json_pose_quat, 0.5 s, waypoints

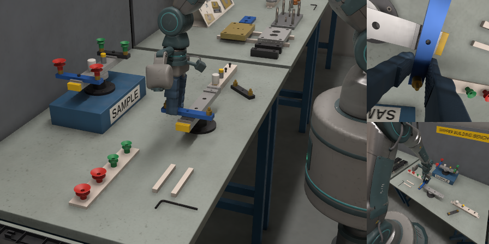R 541 95 104, 0 14 -99, 1 99 14, 23. Base. Camera 52 1275 744, 32 -82 -47, -93 -35 -1
{"arm": {"position": [0.541, 0.095, 0.104], "rotation": [0.002, 0.008, 0.997, 0.071], "gripper": 0.023}, "base": [0.000, 0.000, 0.000]}

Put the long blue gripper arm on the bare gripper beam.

{"arm": {"position": [0.543, 0.095, 0.088], "rotation": [-0.001, 0.012, 0.997, 0.072], "gripper": 0.000}}
